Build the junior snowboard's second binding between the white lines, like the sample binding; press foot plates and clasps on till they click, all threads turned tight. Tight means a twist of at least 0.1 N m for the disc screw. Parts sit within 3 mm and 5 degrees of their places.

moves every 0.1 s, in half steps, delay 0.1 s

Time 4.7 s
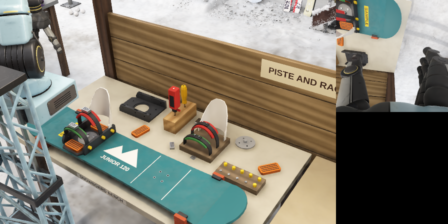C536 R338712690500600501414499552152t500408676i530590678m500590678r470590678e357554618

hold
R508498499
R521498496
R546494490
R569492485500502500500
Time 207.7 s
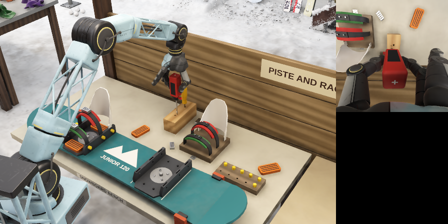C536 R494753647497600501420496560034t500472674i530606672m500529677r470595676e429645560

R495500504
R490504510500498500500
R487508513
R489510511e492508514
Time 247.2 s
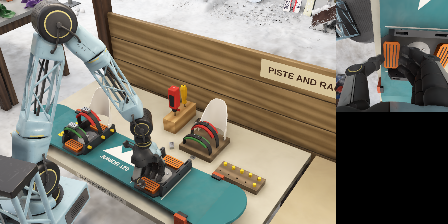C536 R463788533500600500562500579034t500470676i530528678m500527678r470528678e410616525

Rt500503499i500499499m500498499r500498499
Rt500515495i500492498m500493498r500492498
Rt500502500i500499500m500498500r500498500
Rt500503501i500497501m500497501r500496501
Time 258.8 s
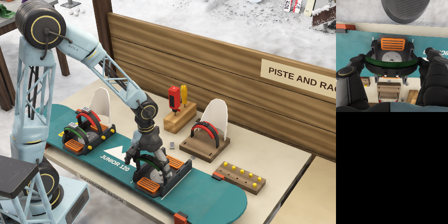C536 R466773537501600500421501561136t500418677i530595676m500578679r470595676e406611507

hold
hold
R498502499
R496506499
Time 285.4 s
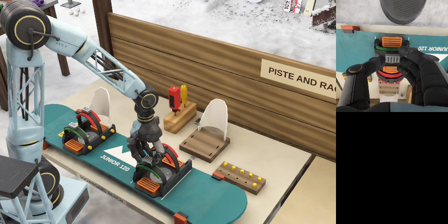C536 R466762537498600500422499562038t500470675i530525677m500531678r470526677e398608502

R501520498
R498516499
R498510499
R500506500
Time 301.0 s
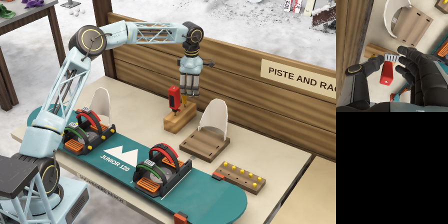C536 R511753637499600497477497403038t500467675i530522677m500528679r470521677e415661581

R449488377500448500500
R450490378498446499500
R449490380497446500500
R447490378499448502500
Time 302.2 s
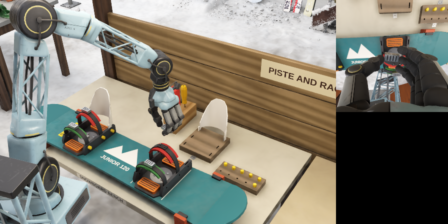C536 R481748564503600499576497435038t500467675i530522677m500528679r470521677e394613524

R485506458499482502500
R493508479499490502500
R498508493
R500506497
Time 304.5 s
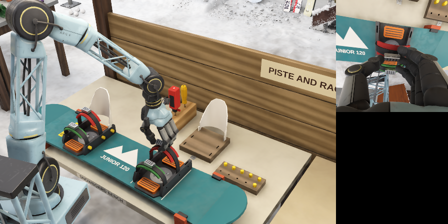C536 R476758554506600498585494447038t500467675i530522677m500528678r470521677e394612521

hold
Rt500499500i500502500m500501500r500502500
Ri500502500m500501500r500502500
Rt500494500i500506500m500505500r500506500
Rt500492500i500512500m500509499r500512500
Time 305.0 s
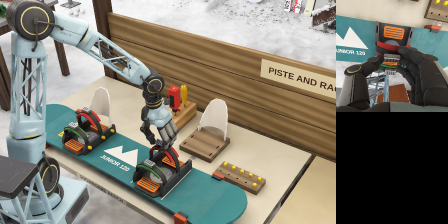C536 R476758554505600498585495447041t500465676i530524677m500530679r470523677e394612521

Rt500494500i500511501m500508499r500512501
Rt500497500i500508501m500504500
Rt500500501
Rt500502500i500502500m500499500
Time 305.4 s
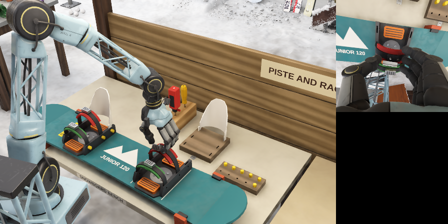C536 R476759554505600498585495447055t500460675i530534678m500537678r470534677e394612521

R500496500r500501500
R500490500
R500484500t500501500
R503478500500500503500
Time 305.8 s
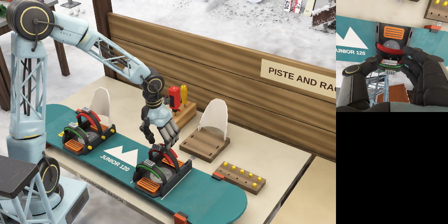C536 R476758554505600498585495447053t500461676i530536678m500537678r470536678e394611521

R506478499502500504500t500503500i500497500m500497500r500497500
R510484497502500507500t500506500i500493500m500493500r500493500
R510492497502500507500t500509500i500490500m500490500r500490500
R508498499501500506500t500511500i500488500m500489500r500489500
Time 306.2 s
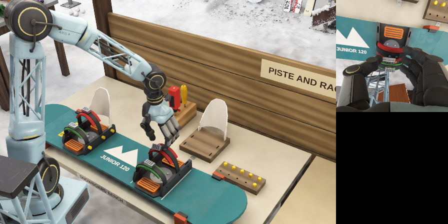C536 R477754554503600500585497447048t500463676i530534678m500535678r470534678e394611519

Rt500512500i500488500m500488500r500488500
Rt500512500i500488500m500488500r500488500
R500498500502500501500t500512500i500489500m500488500r500489500
Rt500507500i500495500m500495500r500495500
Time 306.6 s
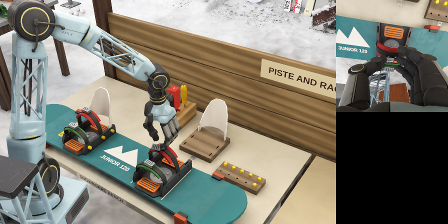C536 R478753554500600500585500447023t500475676i530521678m500521678r470521678e395611520

Rt500505500i500496500m500495500r500496500
Rm500498500
Rt500509496i500494498m500494498r500494498
Rt500502500i500499500m500499500r500499500
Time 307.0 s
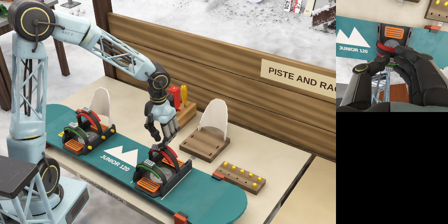C536 R478753554500600500585500447008t500483676i530514678m500514678r470514678e396611519

Rt500505498i500497499m500497499r500497499
R500504500t500497502i500501501m500501501r500501501
R500512500t500498502i500501501r500501501
R500520500
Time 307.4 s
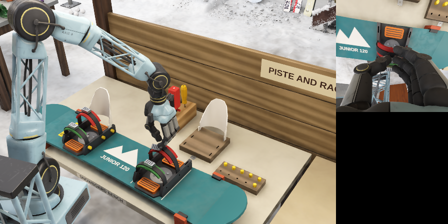C536 R478753554500600500585500447002t500487674i530511677m500512677r470511677e396611519

R500526500t500499501i500501500m500501500r500501500
R500526500
R497524500
R496524502m500503503
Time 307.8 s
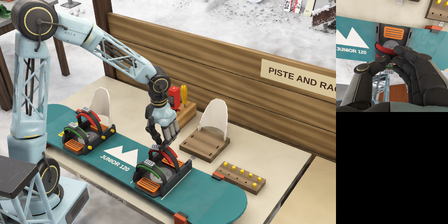C536 R479757554500600500585500447003t500484676i530513678m500511676r470513678e397612522

Rm500503504
Rm500504504
Rm500504505
Rt500501500m500505505
R496526499m500506506
R494530501
R494534501m500507506
R496538502m500508507
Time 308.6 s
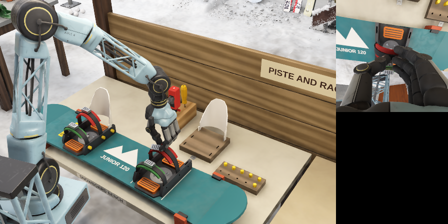C536 R479757554501600500585500447003t500484676i530513678m500510675r470513678e397612522

Rm500509507
R494538501m500510508
Rt500502500m500511508
hold
Rm500513509
R493534502t500498500i500504500m500518509r500504500
R493526502t500493500i500508500m500524509r500508500
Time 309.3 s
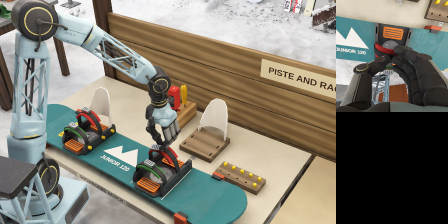C536 R479757554501600500585499447002t500484676i530513678m500509676r470513678e398613523

R493510502t500489499i500510500m500530508r500510500
R494484501t500488500m500532508
R498462499t500494500i500504500m500533507
R501450496t500499500m500511500
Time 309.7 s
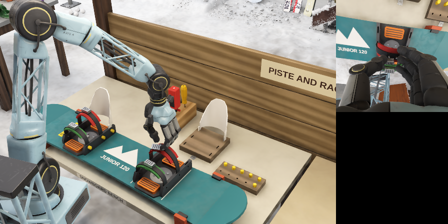C536 R478755554500600500585500447026t500476675i530522678m500525681r470522678e396612521

R500454500m500490496
R499474502m500483495
R500490503t500501500
R500498500m500493498
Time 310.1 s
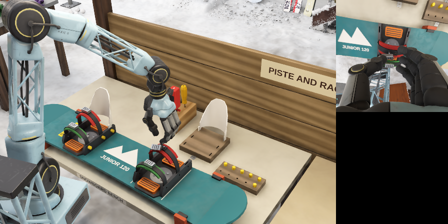C536 R478747554500600500585500447030t500474676i530523678m500528680r470523678e394610515

hold
hold
hold
hold
R495502496502500497500t500498500i500502500m500502500r500502500
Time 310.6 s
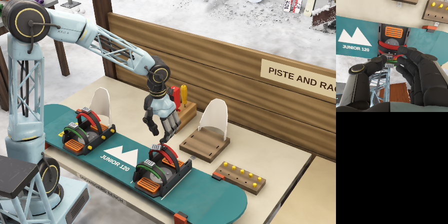C536 R478747554500600500585500447025t500475676i530523678m500523678r470523678e393610515

R489506494506498492500t500494500i500506500m500505500r500506500
R481508488512494484500t500491500i500509500m500509500r500509500
R477510484516492479500t500489500i500511500m500511500r500511500
R473512479521492476500t500488500i500512500m500512500r500511500
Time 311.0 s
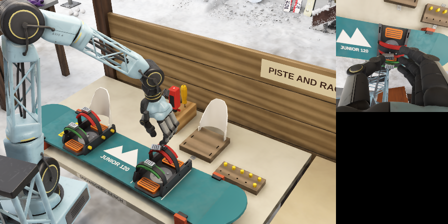C536 R476748553507600506586497449037t500469676i530529678m500529678r470529678e391608509

R472514478522494474500r500508500
R472514478521494476500r500505500
R472514481522494479500
R480516487518496483500
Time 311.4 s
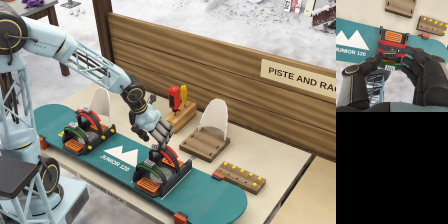C536 R471751549523595521587490452056t500459676i530539678m500539678r470539678e385605491

R489516491511498489500
R498512499
R500508503
hold
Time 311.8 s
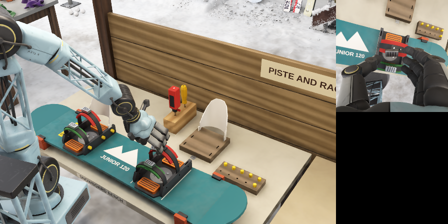C536 R469753547529591528587487453057t500459676i530539678m500539678r470539678e383605485

R500502500
hold
hold
hold
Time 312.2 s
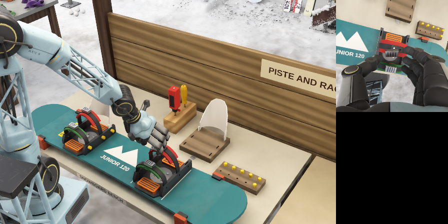C536 R469754547529591528587487453057t500459676i530539678m500539678r470539678e384605486

R500506503501498498500
R504512505500496497500
R507520508498496496500
R511524509497496498500
R509524507
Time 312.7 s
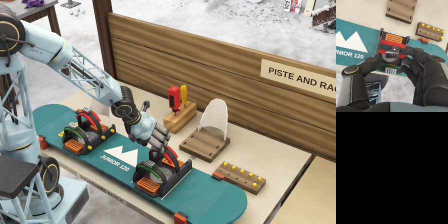C536 R470756548530591529588486455057t500459676i530539678m500539678r470539678e385605490

R507520508500498500500
R502512504
R502508501
hold
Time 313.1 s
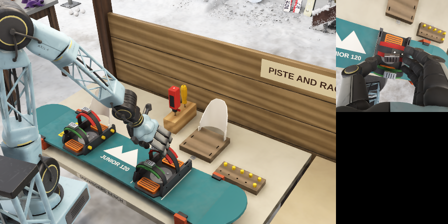C536 R471760550530591528588485456057t500459676i530539678m500539678r470539678e387606498

hold
hold
Rt500501500i500498500m500498500r500498500
Rt500505500i500495500m500494500r500495500
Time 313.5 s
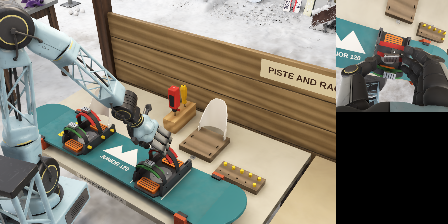C536 R472760550530591528588485456057t500459676i530539678m500539678r470539678e388606498

Rt500508500i500491500m500491500r500491500
Rt500511500i500489500m500489500r500489500
Rt500502500i500499500m500498500r500499500
Rt500504499i500499500m500497499r500499500
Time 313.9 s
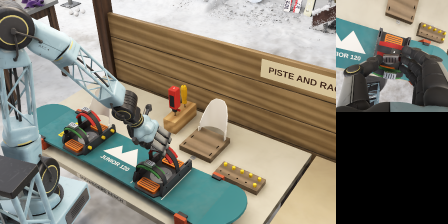C536 R472760550530591528588485456046t500465676i530532678m500534679r470532678e388606498

Rt500505498i500500499m500495498r500500499
Ri500498499r500498499
Rt500504499
Ri500499500
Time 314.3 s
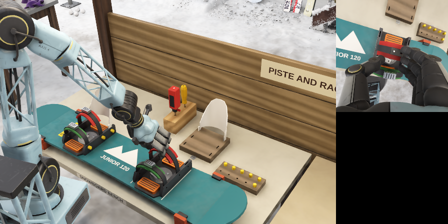C536 R472760550530591528588485456040t500470674i530531677m500533678r470530677e388606498

Rr500499500
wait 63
Rt500499500m500496499r500501500
Rt500495501i500504500m500500499r500504500
Rt500489502i500509501m500505500r500509501
Rt500486502i500510501m500507500r500510501
Rt500489501m500507500
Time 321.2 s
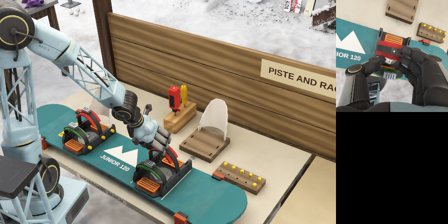C536 R472760550530591528588485456043t500468675i530533678m500534678r470532677e388606498

Ri500504500
Rm500502500r500502500
hold
R500498500
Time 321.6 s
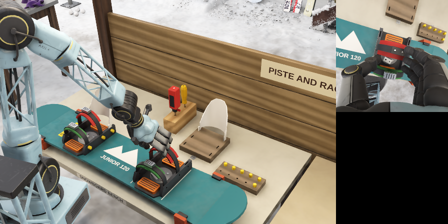C536 R472760550530591528588485456060t500458676i530540678m500541678r470540678e388606498

R498494499
R497488498
R494482495499500502500
R497478498496502505500
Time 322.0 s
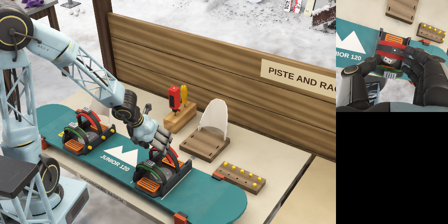C536 R471760550530591528588485456060t500457676i530540678m500541678r470540678e387606497

R503478500491506508500
R511482506487510513500
R517486508482514519500e503506555
R521488512480516522500
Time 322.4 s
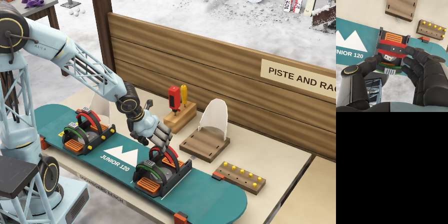C536 R471755549525594523588488453060t500457676i530540678m500541678r470540678e386605494

R522488514479518524500
R522490514482518524500
R519492512484516523500
R517492511487514520500
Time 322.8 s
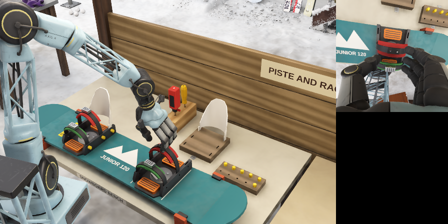C536 R475753551512599508583495444060t500457676i530540678m500541678r470540678e387608511

R511494509491510515500
R506496505494506511500
hold
hold
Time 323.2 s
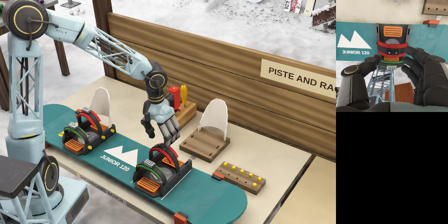C536 R477752553500600500579500438060t500457676i530540678m500541678r470540678e391612523

R500500500
hold
Rt500498501i500503500m500501501r500503501
Rt500488504i500519502m500511503r500519502
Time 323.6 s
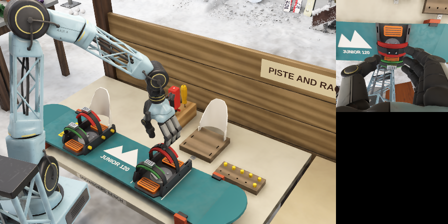C536 R477752553500600500579500438060t500457676i530540678m500541678r470540678e391612523

Rt500471505i500551498m500528504r500551498
Rt500460502i500568487m500540501r500568486
Rt500464498i500564477m500539497r500564477
hold
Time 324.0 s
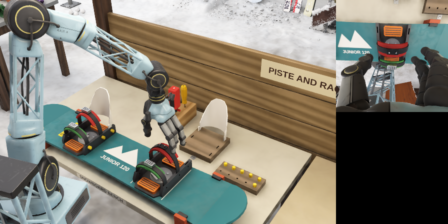C536 R477752553500600500579500438122t500427681i530596675m500573682r470596675e391612523

Rt500484495i500519487r500519487
Rt500491497
Rt500494498
R502500501t500499499m500500499
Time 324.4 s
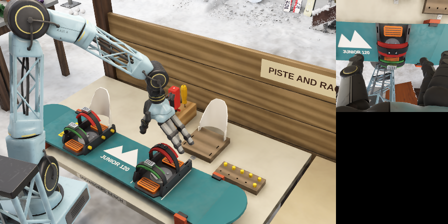C536 R477752553500600500579500438152t500408676i530624657m500590678r470623658e391612523

R506500502501502498500m500499500r500501499
R508500503t500501500
R509500505502500497500
R508502503
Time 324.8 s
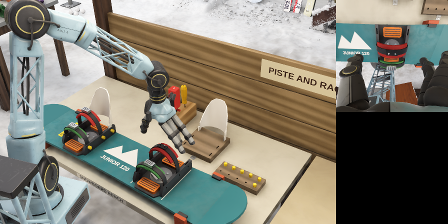C536 R478752554501600501578500438152t500409676i530624657m500589678r470624657e391612524

R503504502
R502504501
hold
R500502500m500501500
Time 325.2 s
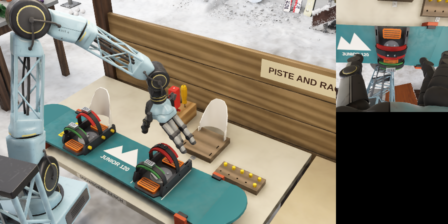C536 R479752554502600501578500438152t500408676i530624657m500589678r470625657e392612524

hold
hold
R500510500
R500522500
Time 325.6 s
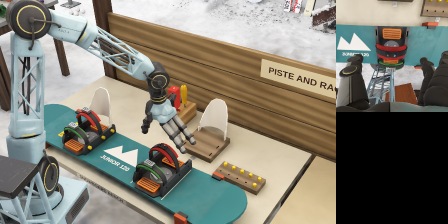C536 R479753554502600501578500438152t500408676i530624657m500590678r470625657e392612525

R500542500
R498558499
R498570499
R500574500500498500500
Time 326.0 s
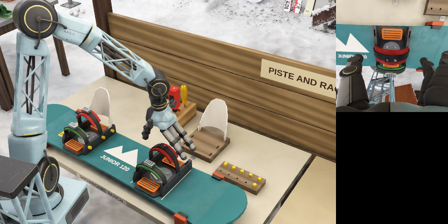C536 R479762554501600501578500438152t500408676i530624657m500590678r470625657e395615530

R500572500
R498568499
R498560499
R498548499
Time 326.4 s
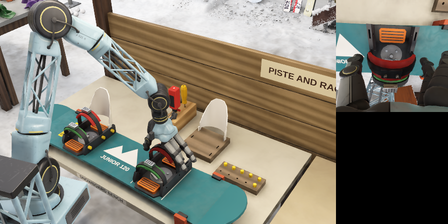C536 R479777554501600501579500439152t500408676i530624657m500590678r470625657e402620539

R499532502
R500518500
R500508500
R500504500
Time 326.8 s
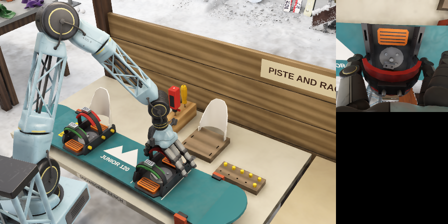C536 R479783554501600501579500439152t500408676i530624657m500590678r470625657e406624543

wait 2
Rt500502500m500498500
Rt500505500m500495500
hold
Rt500504500m500496500
